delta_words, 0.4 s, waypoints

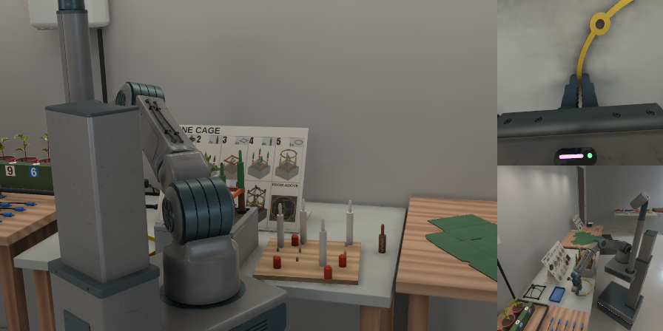R -443 612 1647, -1 100 0, 86 1 -52, 5. Base. Camera 1367, -1 24 97, 100 3 0

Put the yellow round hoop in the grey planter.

R up 20 close 5 B500500500
